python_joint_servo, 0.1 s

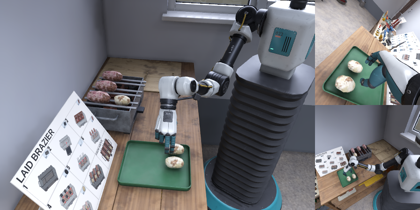R joints 39 1 80 20 -85 -30, 615 -178 902, 0 -1 -100, 83 56 0, 52, tips 15 13 124, 24 80 125, 6 80 125, -10 41 66, -21 39 59. Torso joints 361. Base. Camera 1204 199 1561, -66 -49 -57, -62 79 3
arm.servo_j([0.676, 0.013, 1.396, 0.349, -1.487, -0.527])
arm.gripper.move(0.052)
arm.move_thumb(0.015, 0.013, 0.124)
arm.move_index(0.024, 0.080, 0.125)
arm.move_middle(0.006, 0.080, 0.125)
arm.move_ring(-0.010, 0.041, 0.066)
arm.move_little(-0.021, 0.039, 0.059)
torso.move(0.361)
base.move(0.000, 0.000, 0.000)

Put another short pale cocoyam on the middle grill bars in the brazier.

arm.servo_j([0.669, -0.058, 1.328, 0.282, -1.412, -0.535])
arm.gripper.move(0.053)
arm.move_middle(0.006, 0.081, 0.125)
arm.move_ring(-0.010, 0.041, 0.067)
arm.move_little(-0.022, 0.039, 0.058)
